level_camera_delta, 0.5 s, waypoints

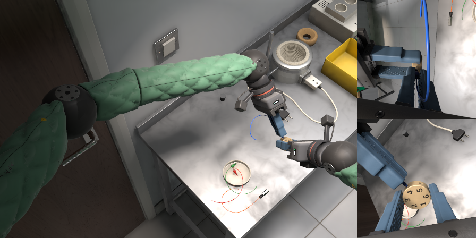R 254 1004 534, -40 70 59, 91 35 21, 39. L 234 978 561, 40 72 -57, -28 68 67, 7. Camera 1190, -5 85 53, 100 6 0

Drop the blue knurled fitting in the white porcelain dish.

R500500500500500500490 L485478519504507496493
